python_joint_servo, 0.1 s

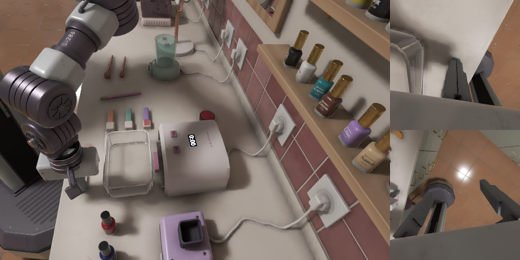R joints -44 138 34 84 -73 34 121, 521 -420 277, 0 0 -100, 0 -100 0, 104. L joints 84 1 -110 83 -70 -4 -52, 474 -22 0, 0 0 -100, -70 -71 0, 0. Torso joints 709. Camera 822 -144 570, -31 60 -73, 82 56 11
right.servo_j([-0.772, 2.402, 0.598, 1.463, -1.267, 0.591, 2.103])
right.gripper.move(0.104)
left.servo_j([1.469, 0.013, -1.912, 1.454, -1.215, -0.067, -0.900])
left.gripper.move(0.000)
torso.move(0.709)

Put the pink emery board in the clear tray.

left.servo_j([1.468, 0.040, -1.909, 1.508, -1.219, -0.084, -0.876])
